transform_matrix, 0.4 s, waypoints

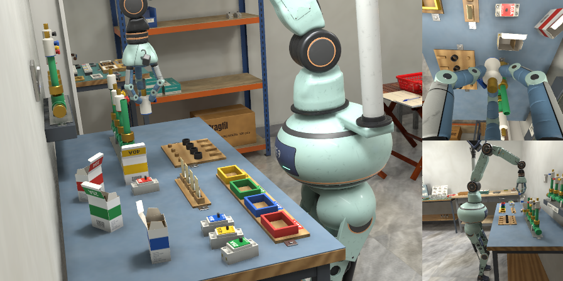R 476 -54 233, 0 0 -100, 89 -45 0, 23, tips 0 -19 146, 16 10 146, -17 10 146. Base. Camera 672 1447 574, -23 -92 -30, -96 27 -8
matrix: 0.451 0.893 0.001 0.476 0.893 -0.451 0.004 -0.054 0.004 0.000 -1.000 0.233; gripper: 0.023; thumb: 0.000 -0.019 0.146; index: 0.016 0.010 0.146; middle: -0.017 0.010 0.146
base: 0.000 0.000 0.000

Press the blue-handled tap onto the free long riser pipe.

matrix: 0.790 0.613 0.004 0.515 0.613 -0.790 -0.003 -0.160 0.001 0.005 -1.000 0.275; gripper: 0.028; thumb: 0.000 0.014 0.124; index: -0.023 -0.013 0.110; middle: 0.023 -0.014 0.109
